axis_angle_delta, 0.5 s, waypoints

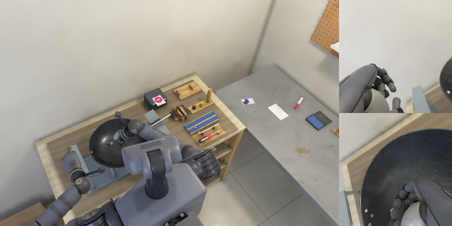R 530 17 210, -2 87 -49, 64 -37 -67, 0, tips 17 37 106, 19 52 107, 6 45 63, -10 43 57, -22 42 52. L 525 199 254, 64 -1 -77, -77 1 -64, 4, tips 18 -33 106, 18 -61 107, 7 -43 74, -10 -40 66, -21 -39 60. Base. Camera -292 187 1478, 52 -34 -78, -54 -84 2

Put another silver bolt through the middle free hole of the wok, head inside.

right position: 0.3 6.2 -3.0; rotation: 0.94 0.00 -0.35 1.8; thumb: 0.1 0.4 -0.1; index: 0.0 -0.3 -0.2; middle: 0.0 0.0 0.1; ring: 0.0 0.0 0.0; little: 0.0 0.0 0.0
left position: 0.0 0.0 0.0; gripper: 0.4; thumb: 0.0 0.0 0.0; index: 0.0 0.0 0.0; middle: 0.0 0.0 -0.1; ring: 0.0 0.0 -0.1; little: 0.0 0.0 0.0
